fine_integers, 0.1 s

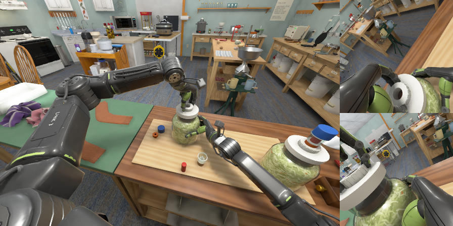R 566 128 105, 5 94 -34, 100 -6 0, 96, tips 15 -36 107, 21 121 115, 4 120 116, -12 117 116, -28 112 97. L 568 153 220, -1 0 -100, -96 26 1, 45, tips 15 -16 125, 24 -76 125, 6 -76 126, -10 -42 57, -22 -41 51. Base. Camera 102 36 558, 71 32 -63, 41 -91 0
56634,12768,10519,-15103,-14336,-10593,9600,1476,-3581,10661,2067,12089,11493,391,12016,11621,-1244,11714,11595,-2833,11232,9655,56815,15310,22019,19049,-24943,-77,4495,1508,-1622,12450,2395,-7610,12541,606,-7623,12557,-979,-4169,5658,-2158,-4084,5149,0,0,0

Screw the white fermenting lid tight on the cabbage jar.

56590,12905,10493,-15088,-14342,-10556,9600,1490,-3350,10838,2032,11511,11762,408,11830,11731,-1256,11504,11688,-2831,11252,9685,56876,15331,21985,13554,-28288,-72,2979,1615,-3269,12187,2303,-6748,12432,616,-6807,12376,-991,-4177,5643,-2106,-4058,5160,-14,-17,2
